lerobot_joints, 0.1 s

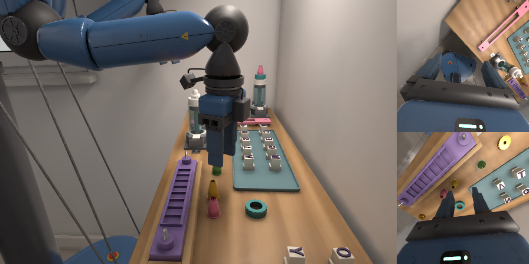R joints 25 -6 100 1 -96 28, 362 -341 87, -2 3 -100, 80 60 0, 43. L joints -6 -8 126 3 -107 -162, 401 171 218, 18 -7 -98, 18 -98 10, 94. Torso joints 845. Base. Camera 170 -747 312, 31 88 -37, 93 -35 -5
{"right_j1.pos": 24.8, "right_j2.pos": -6.4, "right_j3.pos": 100.4, "right_j4.pos": 1.0, "right_j5.pos": -95.8, "right_j6.pos": 28.2, "right_grip.pos": 45, "left_j1.pos": -6.1, "left_j2.pos": -8.3, "left_j3.pos": 125.6, "left_j4.pos": 2.7, "left_j5.pos": -106.7, "left_j6.pos": -161.9, "left_grip.pos": 100, "t1.pos": 845.0, "forward.pos": 0.0, "left.pos": 0.0, "turn_left.pos": 0.0}

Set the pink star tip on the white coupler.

{"right_j1.pos": 29.7, "right_j2.pos": -1.2, "right_j3.pos": 93.3, "right_j4.pos": 3.1, "right_j5.pos": -100.9, "right_j6.pos": 19.1, "right_grip.pos": 45, "left_j1.pos": -6.2, "left_j2.pos": -8.3, "left_j3.pos": 125.6, "left_j4.pos": 2.7, "left_j5.pos": -106.7, "left_j6.pos": -161.9, "left_grip.pos": 100, "t1.pos": 845.0, "forward.pos": 0.0, "left.pos": -0.1, "turn_left.pos": 0.0}
